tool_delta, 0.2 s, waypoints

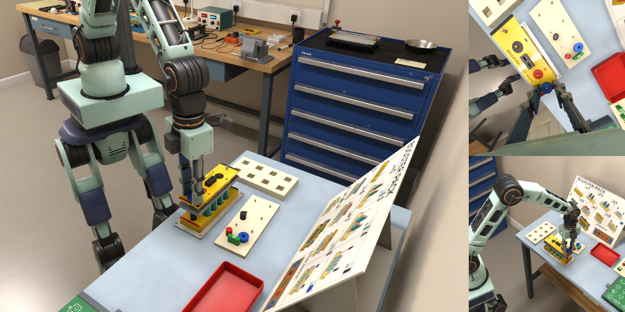R -84 524 624, 0 100 0, 60 0 -80, 32. Base. Camera 1488, 1 56 83, 100 -3 0

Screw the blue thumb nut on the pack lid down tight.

R500500500500500442500
